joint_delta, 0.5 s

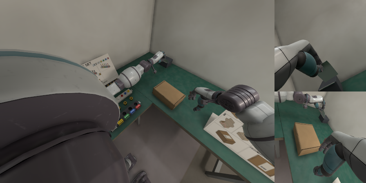R joints 75 37 -75 119 49 -69 35, 581 40 997, -1 -3 -100, 71 70 -3, 62, tips 21 16 153, 30 99 155, 6 99 155. L joints 27 35 -3 84 29 -3 6, 845 496 985, 84 2 -54, -54 -1 -84, 0, tips 21 -52 151, 26 -67 153, 5 -66 153. Torso joints 542. Base. Camera 111 56 1513, 40 45 -80, 75 -66 0

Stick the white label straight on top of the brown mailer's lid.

R523465485426583532360501t500500500i500500500 L381393578688430419467501t501474488i503520491m502510495 B500500500
